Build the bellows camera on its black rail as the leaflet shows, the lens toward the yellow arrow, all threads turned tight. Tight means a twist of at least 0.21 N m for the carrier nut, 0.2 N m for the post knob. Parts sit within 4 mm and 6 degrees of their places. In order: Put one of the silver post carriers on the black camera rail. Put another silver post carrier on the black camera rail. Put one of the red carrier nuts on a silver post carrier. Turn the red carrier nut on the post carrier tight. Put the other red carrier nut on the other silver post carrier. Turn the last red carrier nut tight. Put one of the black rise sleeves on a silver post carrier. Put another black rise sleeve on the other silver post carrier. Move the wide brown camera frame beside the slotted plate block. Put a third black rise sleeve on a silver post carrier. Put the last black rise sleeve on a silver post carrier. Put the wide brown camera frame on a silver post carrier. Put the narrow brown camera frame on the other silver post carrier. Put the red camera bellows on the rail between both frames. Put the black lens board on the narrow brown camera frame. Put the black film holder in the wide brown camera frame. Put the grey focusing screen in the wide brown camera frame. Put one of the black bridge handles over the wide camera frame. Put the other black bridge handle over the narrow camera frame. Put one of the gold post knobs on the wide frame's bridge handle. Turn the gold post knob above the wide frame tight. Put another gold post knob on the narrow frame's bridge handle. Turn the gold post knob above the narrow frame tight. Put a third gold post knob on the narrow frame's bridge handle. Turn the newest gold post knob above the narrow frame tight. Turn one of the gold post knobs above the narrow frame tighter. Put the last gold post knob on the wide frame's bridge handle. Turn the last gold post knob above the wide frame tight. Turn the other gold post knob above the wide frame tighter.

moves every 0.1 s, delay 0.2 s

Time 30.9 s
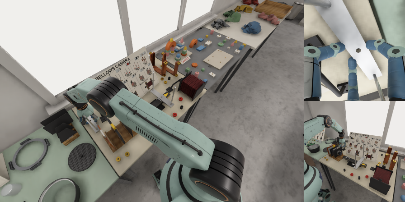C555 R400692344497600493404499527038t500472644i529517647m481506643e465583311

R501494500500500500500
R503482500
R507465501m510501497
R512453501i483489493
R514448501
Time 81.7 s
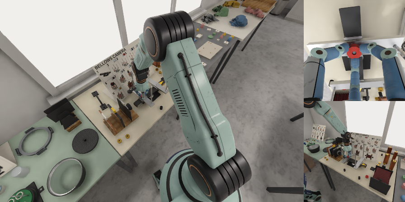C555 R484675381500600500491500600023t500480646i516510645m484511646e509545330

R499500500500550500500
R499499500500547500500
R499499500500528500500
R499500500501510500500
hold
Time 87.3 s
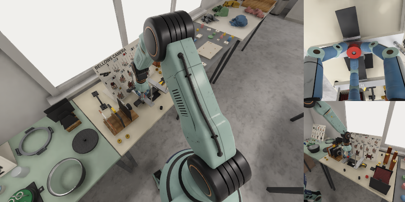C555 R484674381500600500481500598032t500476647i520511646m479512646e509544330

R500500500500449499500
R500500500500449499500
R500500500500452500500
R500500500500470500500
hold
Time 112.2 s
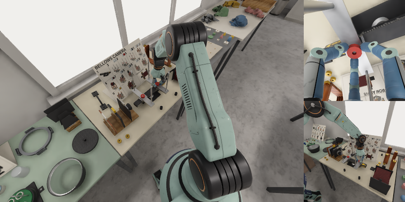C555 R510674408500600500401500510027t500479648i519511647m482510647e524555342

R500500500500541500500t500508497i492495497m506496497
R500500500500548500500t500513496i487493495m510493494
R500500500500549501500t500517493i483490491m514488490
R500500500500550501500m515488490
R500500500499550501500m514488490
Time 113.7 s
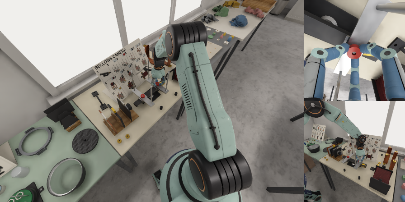C555 R510674408500600500573500568023t500480647i516511646m484511646e524555342

hold
R499499500501503500500t500511495i490491494m511490493
Rt500504498i497497498m504496498
R499499500500484500500t500499500i501500500m499501500
R499499500500461500500t500497500i503501500m497501500
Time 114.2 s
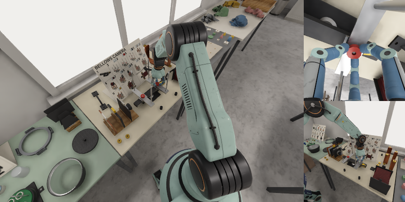C555 R510674408500600500575500566023t500480647i516511646m484510647e524555342

R499500500500450500500t500495500i504502500m497502500
R500500500500449499500i503501500
R500500500501449499500t500498500
R500500500501449500500m499501500
R500500500500449500500i501500500
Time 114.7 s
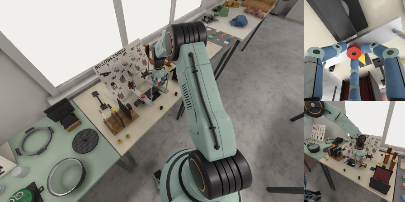C555 R510674408500600500510500600033t500475647i520513646m480512647e524555342

R500500500500449499500m499500500
R500500500500450499500
R500500500500450500500
R500500500500449500500i501500500
R500500500500452500500
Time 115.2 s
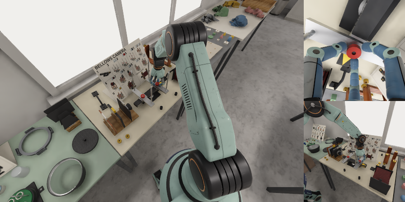C555 R509674408500600500424500565034t500475647i521513646m479513647e524555342

R500500500500470500500
hold
hold
hold
R500500500501497500500t500506499i496497500m505497499
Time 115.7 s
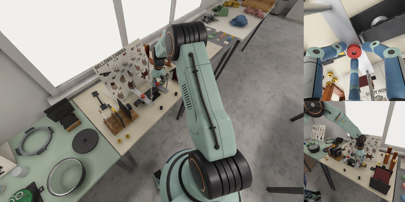C555 R509674408499600500401499515035t500475647i522513646m479513647e524555342

R500500500501495500500
R500500500500498500500t500506500i496497500m505497500
R500500500499506500500t500499500i496498500m501499500
R500500500500524500500t500502499i497499499m503498499
R500500500500540500500t500508497i491495496m509494496
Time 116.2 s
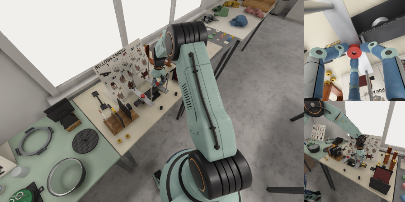C555 R510674408499600500401499512026t500479647i518511647m482511647e524555342

R500500500500548500500t500513494i486492492m514491492
R500500500499550500500t500514494i484491491m516490491
R499500500500550501500
R499499500500549501500m515491492
R499499500500549501500m515492492
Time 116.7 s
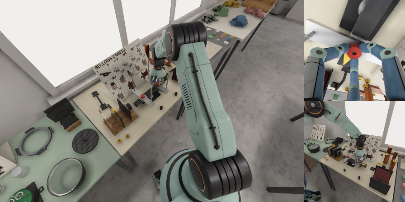C555 R510674408500600500446500584023t500480646i517510646m483509646e524555342

R499499500500550500500
R499499500500550500500
R499499501500550501500
R499499501500550501500
R499499501500546501500
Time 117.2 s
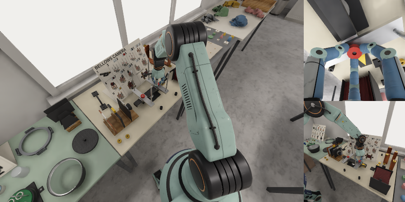C555 R510674408500600500527500596023t500480646i517510646m483509646e523555342

R499499501500528500500
R499499501500510500500
hold
hold
R499499501501503500500t500510496i489492494m512494494
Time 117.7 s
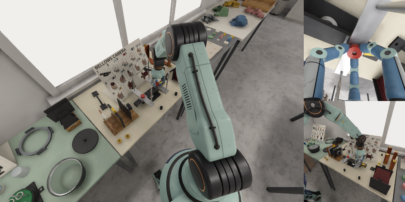C555 R510674408500600499573500568023t500480646i517510646m483509646e524555342

Rt500503498i496497498m504498498
R499499501500484500500t500499500i501501500m499500500
R499499501500461500500t500497500i503502500m497501500
R500500501500451500500t500497500m498502500
R500500500500449500500
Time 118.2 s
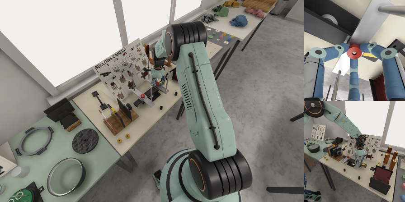C555 R510674408500600500562500578027t500479646i518511646m480509647e524555342

R500500500500449500500i502501500m499501500
R500500500501449500500t500499500m499501500
R500500500501449500500
R500500500500449499500
R500500500500449499500
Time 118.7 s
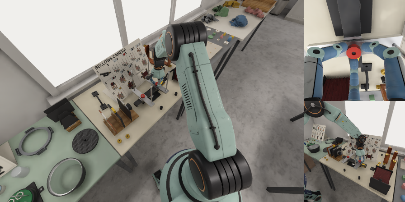C555 R509674408499600500462499593033t500476646i521513646m479512647e524555342

R500500500500449500500
R500500500500449500500
R500500500501453499500
R500500500501471499500
R500500500500490500500
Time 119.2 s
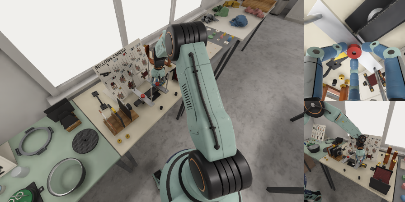C555 R510674408500600500403500523033t500476646i521513646m479512647e524555342

hold
hold
R500500500500497500500t500504500i497498500m504498500
R500500500500495500500
R500500500500498500500t500504500i497498500m504498500
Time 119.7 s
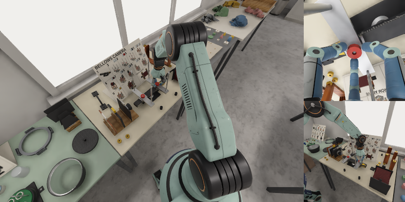C555 R510674408499600500401499514033t500476646i521513646m479512647e524555342

R500500500500506500500t500499500i496498500m505497500
R500500500500524500500i501500500
R500500500500541500500t500506498i495497498m505497497
R500500500500548500500t500511496i488494494m511493493
R500500500499549501500t500514494i483491491m516490490
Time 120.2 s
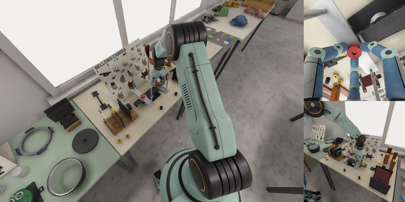C555 R510674408500600500406500535027t500477647i519511647m483510648e524555342

R500499500499549501500i485491492m515489491
R500499500500549500500
R500499499500549500500
R500499499500550501500m514489492
R500499500500550501500
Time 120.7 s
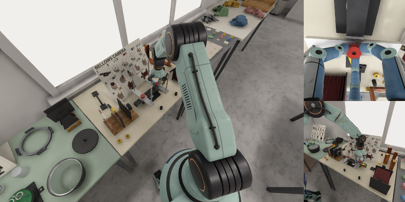C555 R510674408500600500471500596023t500480646i517510646m485511646e524555342

R499499500500549500500
R499499500500550500500
R499499500500547501500
R499499500500529501500
hold
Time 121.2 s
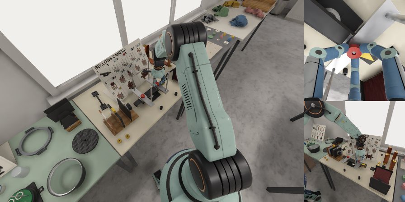C555 R510675408500600500567500574023t500480646i517510646m485511646e524555342

R499499500500501500500
Rm513488492
R499499500500501500500t500510496i489494495m510491494
R499499500500504500500t500503499i496498499m504497499
Rt500499500i501500500m499501500
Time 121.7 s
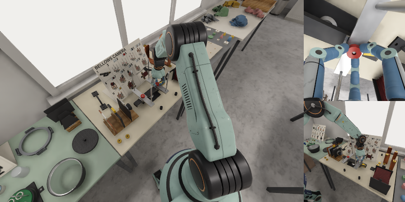C555 R510675408500600500573501568023t500480646i517510646m485510646e524555342

R499499500501483500500t500497500i503501500m498502500
R499500500501461500500m498501499
R500500500500451500500t500498500
R500500500500449499500
R500500501500449499500
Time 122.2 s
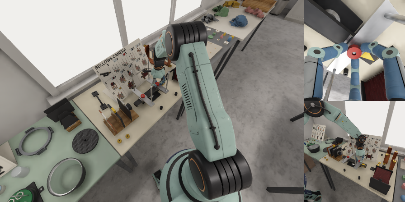C555 R510674408499600500546500589030t500477646i519511646m482513647e524555342

R500500500500449500500m499501500
R500500500500449500500i501501500m498500500
R500500500500450500500t500499500m497500500
R500500500500449500500i501501500
R500500500501449499500i501500500
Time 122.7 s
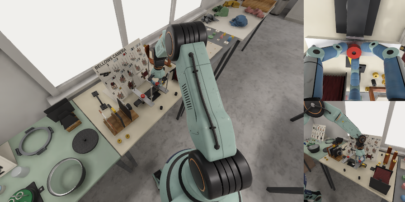C555 R509674408499600500453500588031t500476646i520512646m480513646e524555342

R500500500501449499500
R500500500500453500500
R500500500500470500500
hold
R500500500
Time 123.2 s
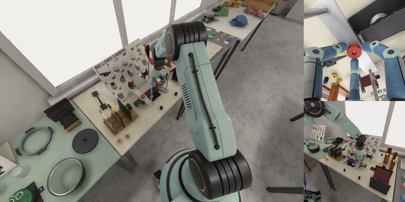C555 R510674408499600500401499515034t500475646i521512646m479513646e524555342

hold
R500500500500500500500t500504500i496498500m503498500
R500500500500497500500
R500500500500495500500t500504500m503498500
R500500500500498500500t500504500i499499500m503498500
R500500500500506500500t500499500i501500500m503498500
